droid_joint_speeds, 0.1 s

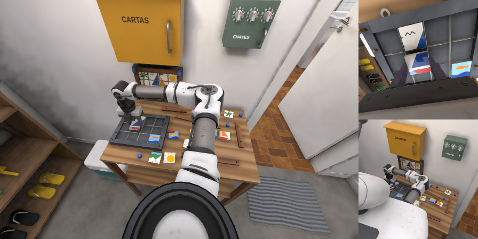R joints 20 92 -98 97 -89 82 83, 704 249 57, 0 0 -100, -11 -99 0, 53. Torso joints 643. Base. Camera 248 2 631, 65 1 -76, 2 -100 0

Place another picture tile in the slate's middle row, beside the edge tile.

[0.00, 0.00, 0.00, 0.01, 0.00, 0.00, 0.01, 0.61, 0.000, 0.000, 0.000, 0.00]
